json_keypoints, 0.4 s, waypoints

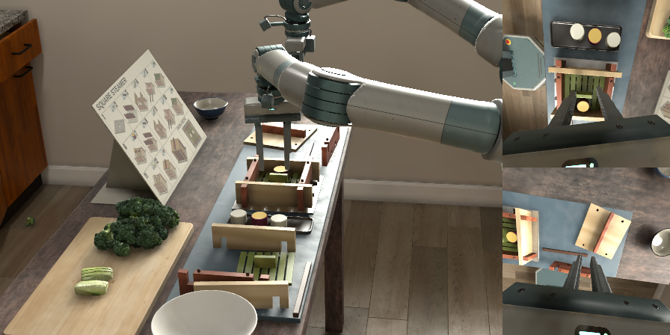R 646 -285 164, 0 0 -100, 0 -100 0, 20. L 659 21 102, 0 0 -100, 97 22 0, 49. Base. Camera 303 1793 976, 20 -88 -44, -98 -20 -5
{"right": {"points": [645.5, -285.2, 284.1, 645.7, -265.3, 164.1, 645.8, -305.4, 164.2]}, "left": {"points": [658.9, 20.6, 222.0, 693.3, 28.3, 102.2, 625.5, 12.8, 101.9]}, "base": [0.0, 0.0, 0.000]}

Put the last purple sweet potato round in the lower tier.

{"right": {"points": [645.5, -285.0, 284.1, 645.7, -265.2, 164.1, 645.8, -305.3, 164.1]}, "left": {"points": [670.6, 150.0, 207.2, 696.6, 173.8, 87.4, 645.9, 126.3, 87.1]}, "base": [0.0, -0.1, -0.001]}
